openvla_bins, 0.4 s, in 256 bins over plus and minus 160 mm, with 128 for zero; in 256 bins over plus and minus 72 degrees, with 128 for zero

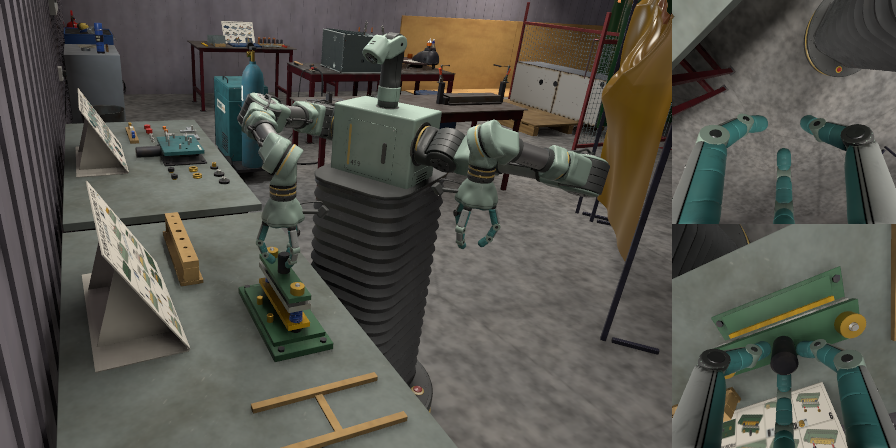R -122 78 1228, -3 92 39, -43 34 -84, 34, tips 0 -25 146, 22 12 146, -22 13 146. L 312 36 1247, -7 91 41, -35 -40 85, 44, tips 0 30 147, 26 -15 146, -26 -15 147. Base. Camera 753, 7 -91 -41

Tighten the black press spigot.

128 128 128 127 135 131 46 128 131 129 128 129 128 132 126 128 128 128 128 128 128 128 79 128 128 128 128 128 128 128 128 128 128 128 128
